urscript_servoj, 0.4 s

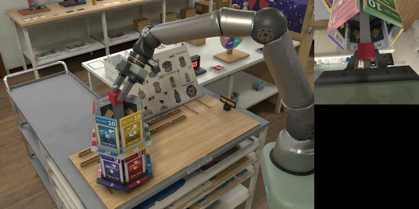R joints -16 23 -30 88 56 58 99, 663 48 1234, 47 48 -74, -72 69 0, 38. Torso joints 586. Base. Camera 389 890 1741, 14 -84 -53, -99 -15 -2
servoj([-0.2800, 0.4013, -0.5319, 1.5340, 0.9770, 1.0194, 1.7197])
rq_move(167)
set_torso([0.586])
set_base([0.000, 0.000, 0.0000])

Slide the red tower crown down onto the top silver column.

servoj([-0.2801, 0.4019, -0.5316, 1.5355, 0.9776, 1.0180, 1.7185])
rq_move(125)
